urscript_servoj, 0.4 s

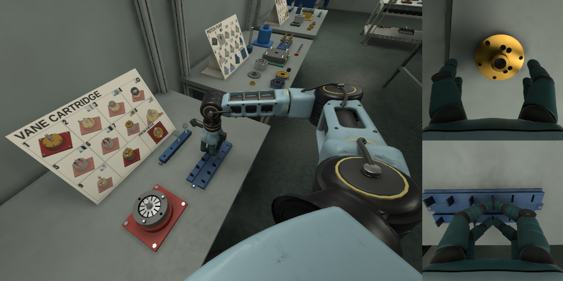R joints 72 65 -87 110 -101 81 -69, 436 -278 47, 0 0 -100, 41 -91 0, 0, tips 18 -6 131, 19 9 131, -19 6 130, -19 -5 130. L joints 89 108 -106 107 -95 73 -46, 305 534 48, 0 0 -100, 70 -72 0, 112, tips 18 66 131, 19 -66 132, -19 -66 132, -19 66 131. Torso joints 675. Base. Camera 116 -44 572, 53 -38 -76, -58 -81 0
servoj([1.2646, 1.1404, -1.5113, 1.9207, -1.7637, 1.4055, -1.1965]) # right
rq_move(255) # right
set_thumb([0.018, -0.006, 0.131]) # right
set_index([0.019, 0.009, 0.131]) # right
set_middle([-0.019, 0.006, 0.130]) # right
set_ring([-0.019, -0.005, 0.130]) # right
servoj([1.5474, 1.8846, -1.8466, 1.8719, -1.6541, 1.2778, -0.8008]) # left
rq_move(0) # left
set_thumb([0.018, 0.066, 0.131]) # left
set_index([0.019, -0.066, 0.132]) # left
set_middle([-0.019, -0.066, 0.132]) # left
set_ring([-0.019, 0.066, 0.131]) # left
set_torso([0.675])
set_base([0.000, 0.000, 0.0000])

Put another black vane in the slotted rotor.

servoj([1.3787, 1.0523, -1.5041, 2.0974, -1.7013, 1.5283, -1.1066]) # right
set_thumb([0.018, 0.003, 0.127]) # right
set_index([0.019, -0.003, 0.125]) # right
set_middle([-0.019, -0.005, 0.125]) # right
set_ring([-0.019, 0.005, 0.125]) # right
servoj([1.5479, 1.8844, -1.8457, 1.8714, -1.6535, 1.2791, -0.8012]) # left
set_thumb([0.019, 0.066, 0.131]) # left
set_index([0.019, -0.067, 0.132]) # left
set_base([0.000, 0.000, -0.0001])
